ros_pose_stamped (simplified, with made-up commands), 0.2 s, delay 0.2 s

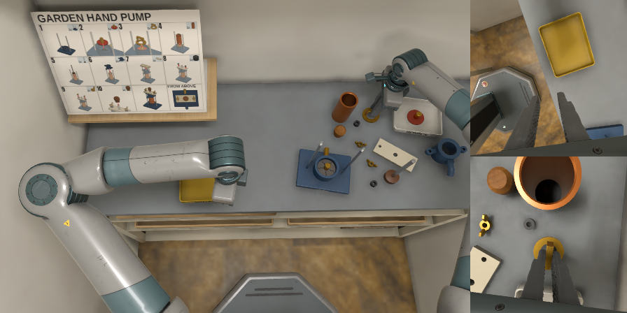R 767 -320 840, 0 0 -100, 98 -18 0, 11. L 450 179 1009, 0 0 -100, 98 -18 0, 31. Base. Camera 208 165 1916, 35 -1 -94, -2 -100 0
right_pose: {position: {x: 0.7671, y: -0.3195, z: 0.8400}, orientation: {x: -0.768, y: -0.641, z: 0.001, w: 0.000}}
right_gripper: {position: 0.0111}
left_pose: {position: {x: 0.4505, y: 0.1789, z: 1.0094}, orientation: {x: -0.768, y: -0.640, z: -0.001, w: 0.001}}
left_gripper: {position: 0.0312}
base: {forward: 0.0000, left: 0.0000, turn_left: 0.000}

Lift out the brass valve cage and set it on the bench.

right_pose: {position: {x: 0.7674, y: -0.3196, z: 0.8403}, orientation: {x: -0.768, y: -0.641, z: 0.001, w: 0.000}}
right_gripper: {position: 0.0281}
left_pose: {position: {x: 0.4511, y: 0.1782, z: 1.0089}, orientation: {x: -0.768, y: -0.640, z: 0.000, w: 0.001}}
